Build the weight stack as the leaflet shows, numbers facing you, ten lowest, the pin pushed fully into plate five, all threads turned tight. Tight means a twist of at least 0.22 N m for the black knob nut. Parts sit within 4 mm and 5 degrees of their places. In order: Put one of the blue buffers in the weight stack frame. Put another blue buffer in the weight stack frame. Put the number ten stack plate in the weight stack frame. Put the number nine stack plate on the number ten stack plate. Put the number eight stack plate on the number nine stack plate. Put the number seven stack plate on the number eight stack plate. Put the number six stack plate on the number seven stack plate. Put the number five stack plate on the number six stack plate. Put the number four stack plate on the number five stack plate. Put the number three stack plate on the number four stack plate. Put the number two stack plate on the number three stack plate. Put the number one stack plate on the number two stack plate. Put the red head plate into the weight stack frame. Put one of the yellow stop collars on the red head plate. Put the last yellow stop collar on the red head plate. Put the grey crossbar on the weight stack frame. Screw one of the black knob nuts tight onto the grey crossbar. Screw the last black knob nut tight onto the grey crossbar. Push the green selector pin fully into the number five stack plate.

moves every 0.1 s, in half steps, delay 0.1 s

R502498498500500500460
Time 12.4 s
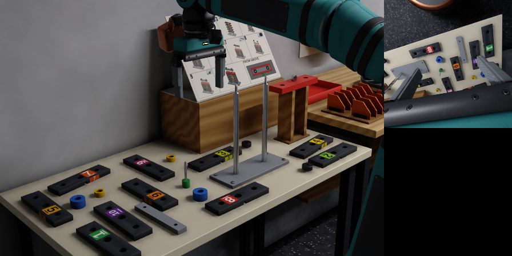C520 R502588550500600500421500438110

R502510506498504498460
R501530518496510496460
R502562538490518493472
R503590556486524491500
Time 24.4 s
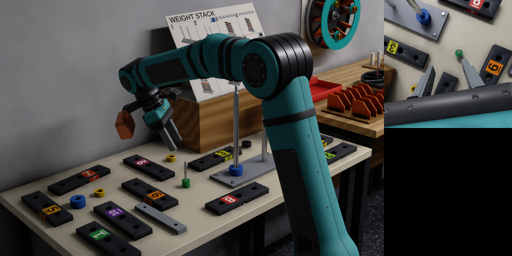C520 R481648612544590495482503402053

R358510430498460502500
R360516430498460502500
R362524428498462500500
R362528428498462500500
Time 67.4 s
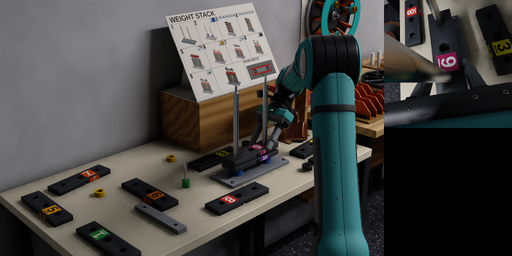C520 R548661637453574453433505574056

hold
hold
R500498500500500500500
hold
hold
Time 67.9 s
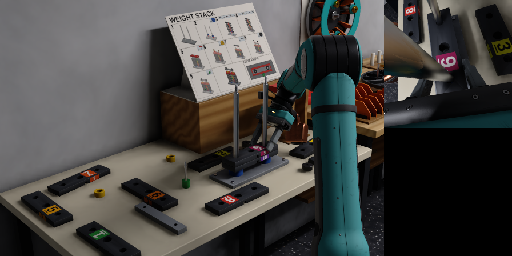C520 R548662637451574453433503574056

hold
R500496498500500500500
hold
hold
hold
R500496498500500500500
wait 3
R500496498500500500512
hold
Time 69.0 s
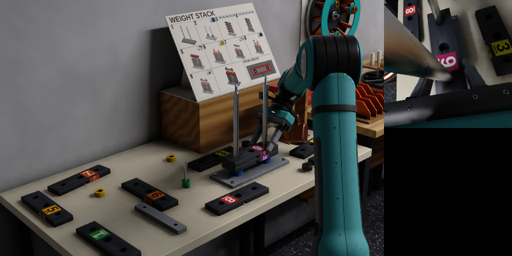C520 R548662637451574454433502574056

hold
hold
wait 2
R512482505496502494500
R523464513496506492497
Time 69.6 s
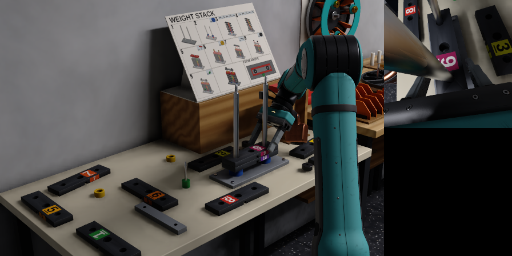C520 R548661637451574454433502574068

R543438523500520492500
R558420527504532492500
R574404528509546490500
R581402525511554489500
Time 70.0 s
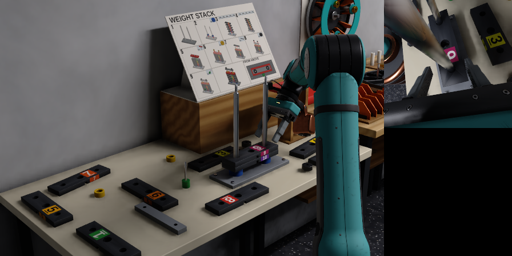C520 R554653640450576458441505580065

R572420500515548481500
R556444469518536471500
R528480426520516459500
R504510394521498449500
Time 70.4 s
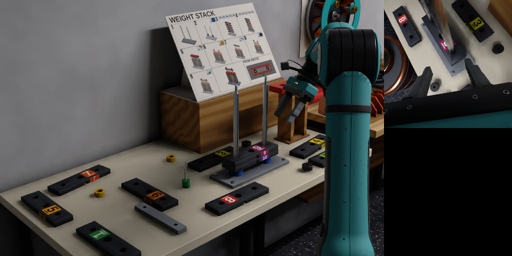C520 R567639642449583479466503594065

R488532371523486443500
R480542363523480443500
R470544362525476447500
R460542367523476451500
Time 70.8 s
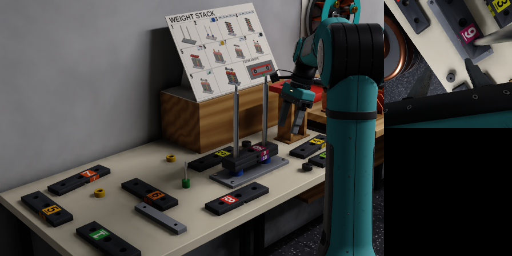C520 R566643623477597490463501593065

R441540376520474461500
R425540383518476471500
R406538394513476483500
R391536405506478492500
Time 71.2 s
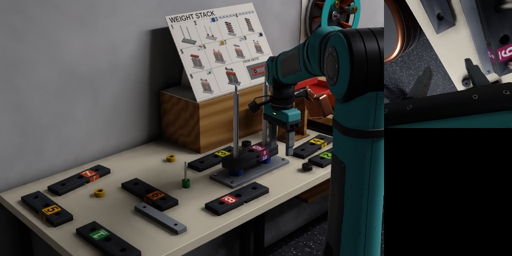C520 R557651601503600501450501587065

R381534419500478502500
R376530431494480508500
R391524448491484512500
R414516465491490512500
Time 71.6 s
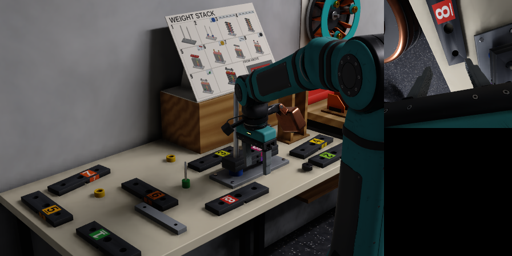C520 R538657586505600504439500579065

R449508481493494510500
hold
hold
hold
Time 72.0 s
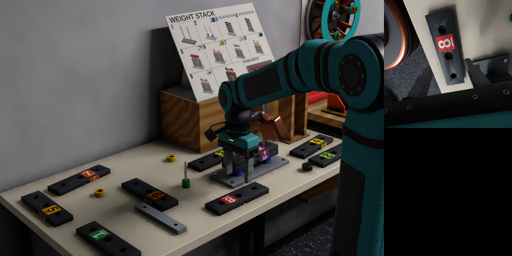C520 R527660582501600500435500576065

hold
hold
R500498500
hold
hold
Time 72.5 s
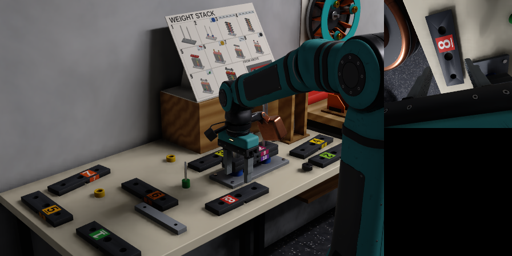C520 R527660582500600500435500576065

R502526500
R502554500
R502578500
R500580500
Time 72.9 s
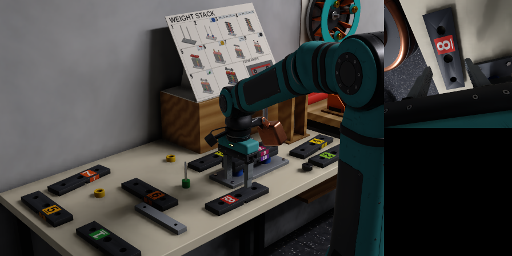C520 R527665582500600500435500576065

R500566498
R500548498
R500524498
hold
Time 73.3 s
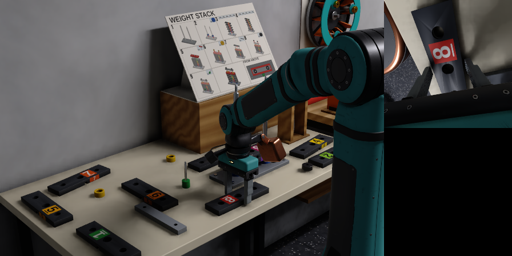C520 R527677582500600500435500576065

R500500498
R502498498500500500460
R502498498500500500460
R500498498500500500460
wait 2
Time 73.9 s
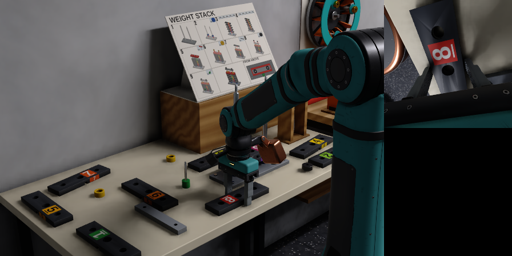C520 R527677582500600500435500576065

hold
R502498500500500500490
R502498500500500500490
R500498500500500500490
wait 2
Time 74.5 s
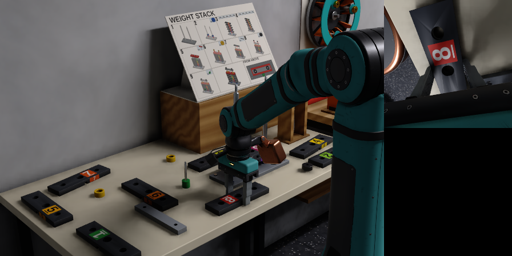C520 R527677582500600500435500576056

R502474500500498500500
R506448500500494500500
R514414505502478500500
R524388507502462500500
R533360512502442500500
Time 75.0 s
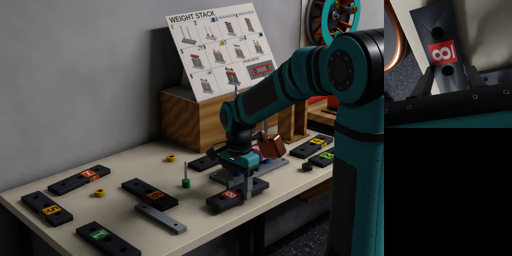C520 R528672583500600500432500573056

R539348516500430500500
R543340519502424500500
R545342519502422500500
R547342517502422500500
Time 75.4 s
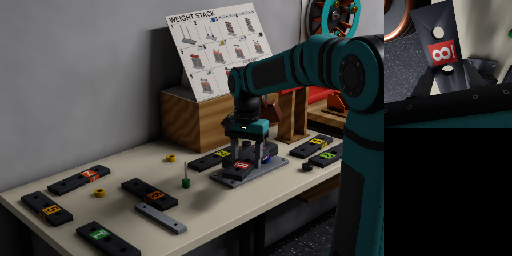C520 R534649585500600500409500542056

R547342517500420500500
R545344519500420500500
R543348521502420500500
R539358524502420500500
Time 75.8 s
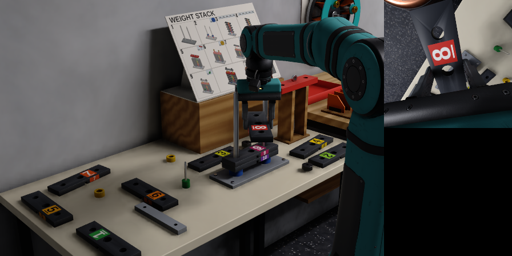C520 R542623588500600500400500495056

R532370528502418500500
R524388535500418500500
R516406541500418500500
R507422547500418500500
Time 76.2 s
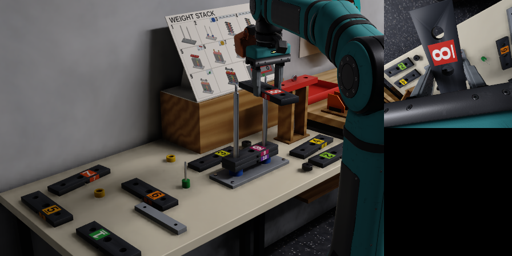C520 R547602593500600500415500448056

R499436550500418500500
R493448556500418500500
R489458557500420500500
R484466561500420500500
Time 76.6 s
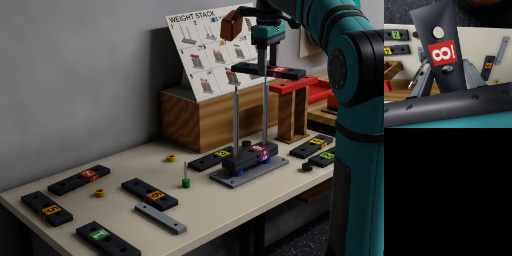C520 R548591602500600500451500413056

R482472561500420498500
R480474563500418498500
R478478563500418500500
R478488563500418500500
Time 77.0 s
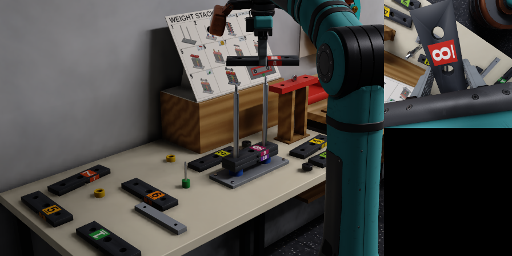C520 R545587613501600500498500400056

R480504561500420500500
R483532557500422500500
R485556551500428500500
R490566535500448500500
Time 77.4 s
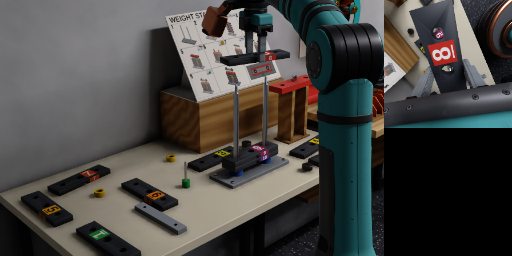C520 R542589625501600500546500411056

R495560520500470500500
R498534506500488500500
hold
hold
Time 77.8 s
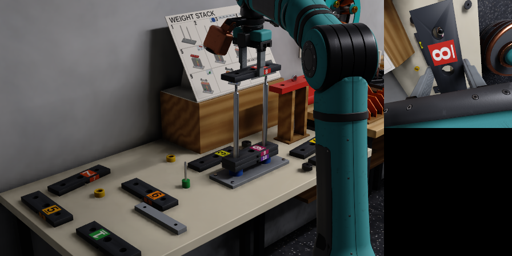C520 R540601630500600500566500425056

hold
hold
hold
R500490496
R500490494
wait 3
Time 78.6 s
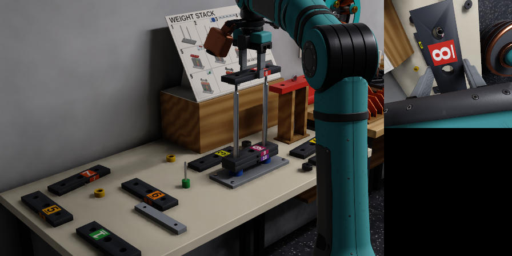C520 R540601630500600500566500425056

R498504498
R498520498
R498528496
R496522494
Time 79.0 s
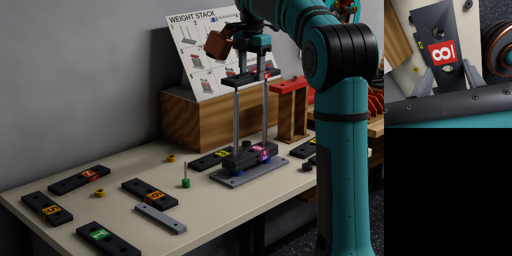C520 R540604630501600500566500425056

R495514490
R492508492
R494508494
R498508496
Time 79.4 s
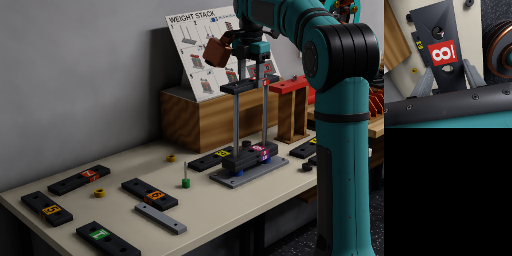C520 R539609629501600500566500425056

R498504496
hold
hold
R489502487511500487512
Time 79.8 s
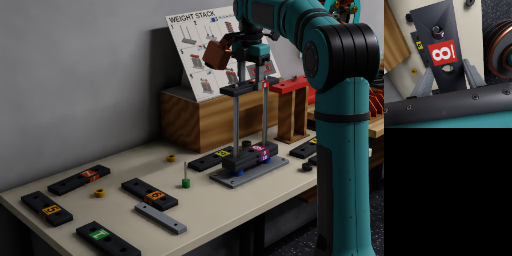C520 R539610629501600501566500425056

R477500477524500473500
R464496464541500454500
R458490459549498447500
R460488462547498449500
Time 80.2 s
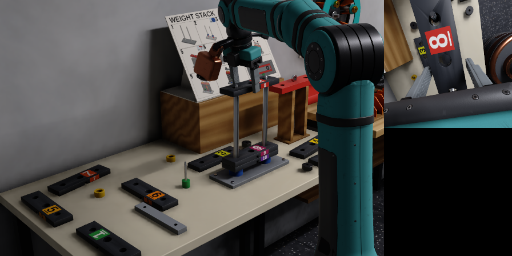C520 R535610625518597515566500425068

R468488470539498458500
R479490483524500473500
R490494491511500489460
R498496496504500498460
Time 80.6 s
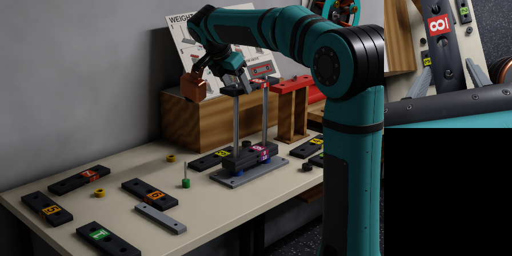C520 R530608621539585535567500425068

R502498498500500500460
R502498496500500500490
R502498498500500500490
R506496500500500500490
R508494502
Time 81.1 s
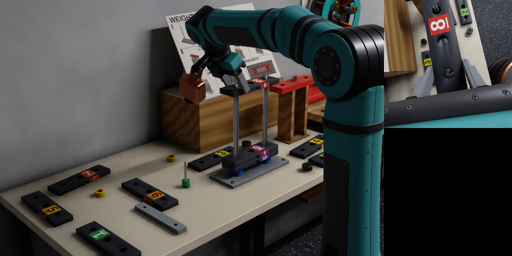C520 R530608621540585536567500425056

R508494504
R506494502
hold
hold
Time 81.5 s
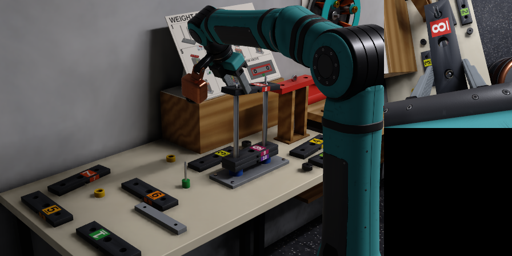C520 R531609622539585535567500425056

R500494496
R498502494
R496514494
R496524494
R494532492500502502500
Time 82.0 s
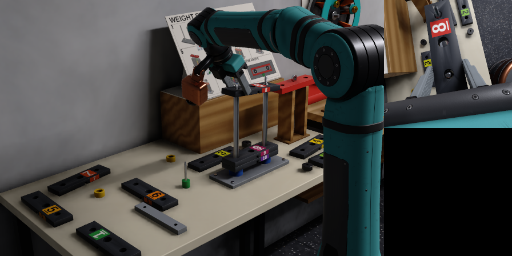C520 R531610622540584536567500426056

R494538492502502502500
R494560492504502506500
R494578492508500506500
R494594492
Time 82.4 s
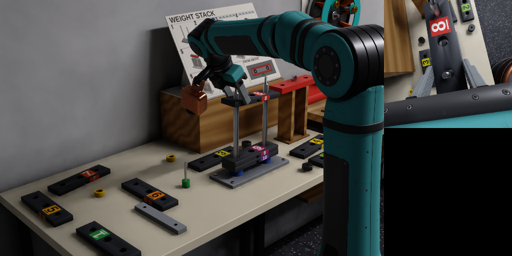C520 R531618621538585536567502425056

R494604492
R494610492
R496612494
R494608494
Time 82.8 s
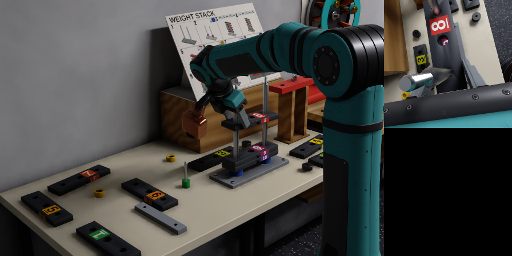C520 R530637621537585539567505426056

R494600494
R494580494
R496556494
R496528494
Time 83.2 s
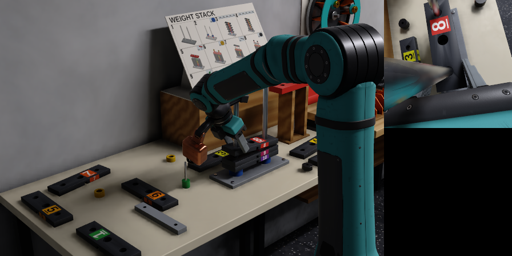C520 R530655621537584539567505426056

R498510496
hold
hold
R500498498500500500500
hold
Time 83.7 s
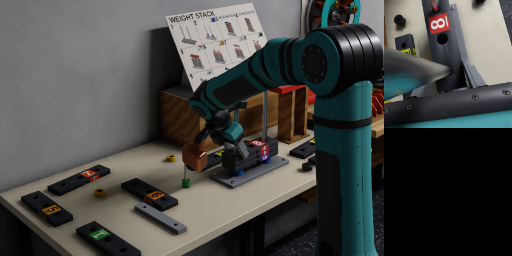C520 R530658620538584539567504426056

hold
hold
R500498498502500502512
hold
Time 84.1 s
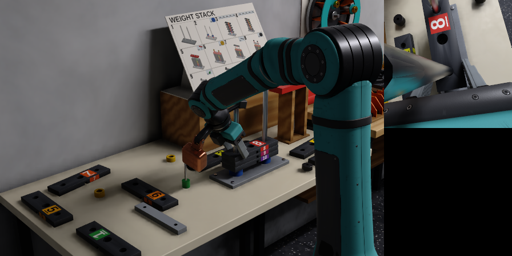C520 R530658620539584538567503426056

hold
hold
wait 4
R500498500502500502500
R500498500502500504500
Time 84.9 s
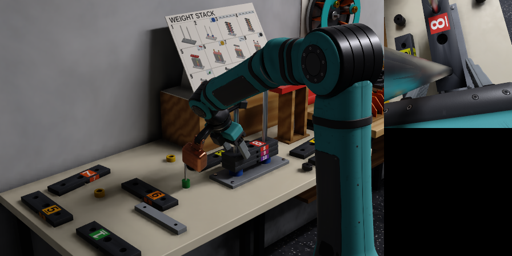C520 R530658620538584539567504426068

hold
hold
hold
R487482489500502500497
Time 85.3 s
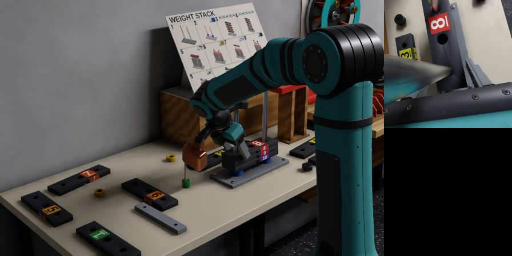C520 R530658621537585539567505426068

R469464478500502500497
R434448466500504502500
R402444458498506502500
R372454462496506506500
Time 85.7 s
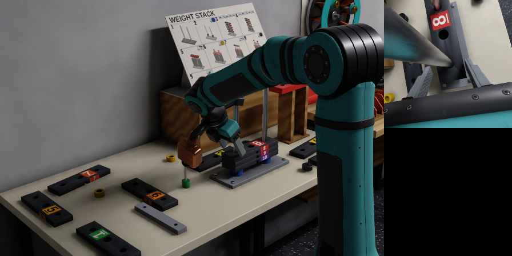C520 R525654618537585539566506425065

R354468469492504508500
R341488485487500511500
R334502496485494515500
R331514504483492517500
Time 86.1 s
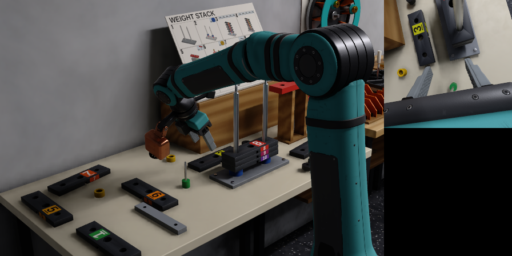C520 R502647612534587534564505423065

R331518506483490517500
R333520508481490517500
R331520508481490517500
R333520508481490517500
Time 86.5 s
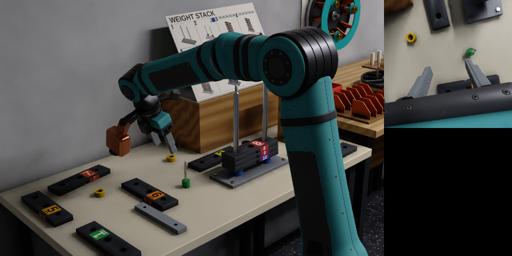C520 R473650613525593527567503426065

R333520508481490517500
R333522510479490519500
R333524510479490519500
R335526510477490519500
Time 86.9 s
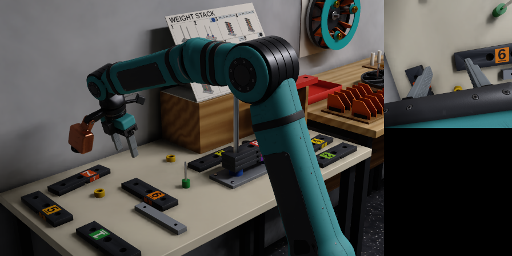C520 R444654615515598517571501429065

R343526511479490519500
R367524510481490517500
R399518508485492513500
R442510505
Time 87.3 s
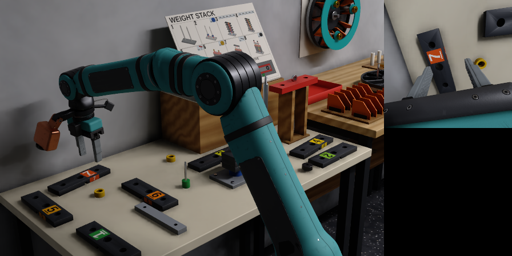C520 R417658616504600505575500433065

R476504503496498506500
hold
R502498500
hold
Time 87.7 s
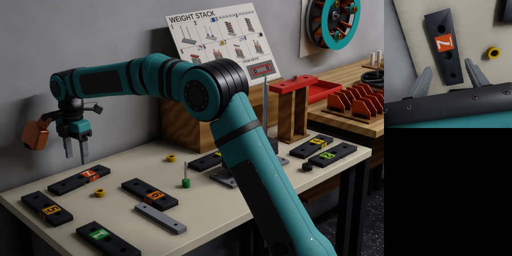C520 R409660617500600500576500435065

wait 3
R504496502
hold
hold
R502498500
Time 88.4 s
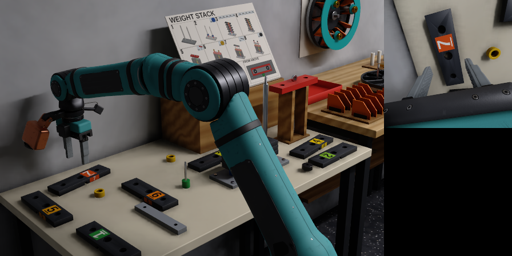C520 R409660617500600500576500435065

hold
hold
R502524498
R502552498
R502576498
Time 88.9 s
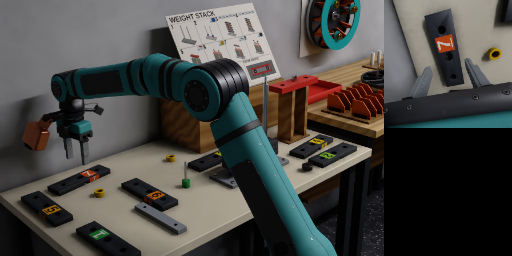C520 R409662617500600501576500435065

R502580498
R502566498
R502546498
R502522500
